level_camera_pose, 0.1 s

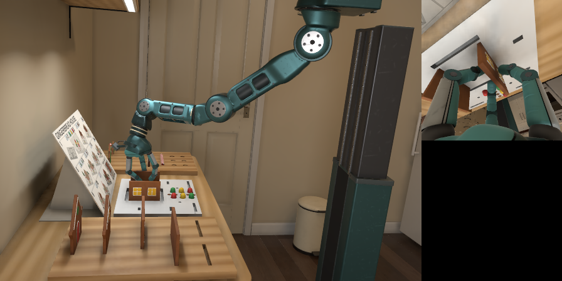R -202 447 1285, 23 97 9, 75 -24 62, 29, tips 0 -22 152, 20 12 153, -20 11 152. Base. Camera 513, 2 22 97, 100 -7 0
R450612571523597509575476562029t500500500i500500500m500500500 B500500500

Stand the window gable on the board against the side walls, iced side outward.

R449611571523597509575476562028
